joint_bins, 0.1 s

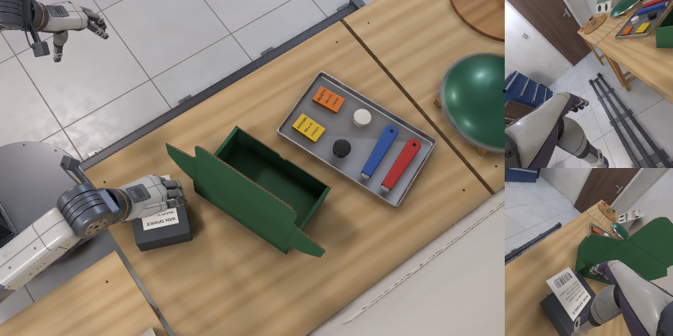R joints -50 41 48 133 58 -64 3, 312 -447 148, 0 0 -100, 100 0 0, 96, tips 15 -12 123, 21 106 124, 4 106 125, -13 107 122, -28 104 102. L joints 10 -7 -52 124 -27 -110 38, 379 -44 153, 0 0 -100, -100 0 0, 96, tips 15 12 123, 21 -106 124, 4 -106 125, -13 -107 122, -28 -104 102. Torso joints 741. Base. Camera 255 -802 1238, 24 26 -94, 82 -58 5

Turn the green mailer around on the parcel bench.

128 128 128 128 128 128 128 255 128 128 128 128 128 128 128 128 128 128 128 128 128 128 128 128 128 128 128 128 128 128 255 128 128 128 128 128 128 128 128 128 128 128 128 128 128 128 128 128 128 128
